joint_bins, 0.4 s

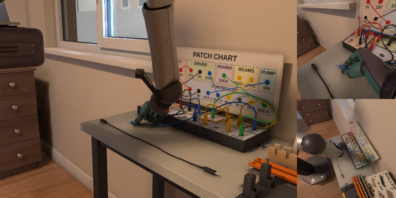R joints 37 81 18 88 -119 -40 77, 491 17 14, -28 58 -77, 90 44 1, 1, tips 17 35 125, 16 57 127, 6 43 74, -10 40 66, -21 39 59. Torso joints 777. Base. Camera -98 -701 332, 64 73 -25, 75 -66 1

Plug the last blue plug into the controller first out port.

133 121 130 136 130 128 122 0 129 140 125 130 118 124 128 128 126 128 128 125 129 128 125 128 128 128 128
